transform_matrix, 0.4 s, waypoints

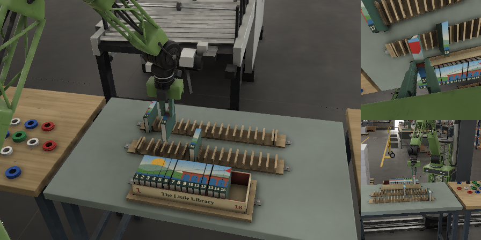R 772 77 180, 0 0 -100, 58 -81 0, 18. Base. Camera 199 -758 933, 48 64 -61, 77 -63 -6
matrix: 0.811 0.585 0.000 0.772 0.585 -0.811 -0.002 0.077 -0.001 0.001 -1.000 0.180; gripper: 0.018
base: 0.000 0.000 0.000

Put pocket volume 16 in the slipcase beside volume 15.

matrix: 0.811 0.584 -0.032 0.783 0.583 -0.812 -0.023 -0.067 -0.039 0.000 -0.999 0.186; gripper: 0.009
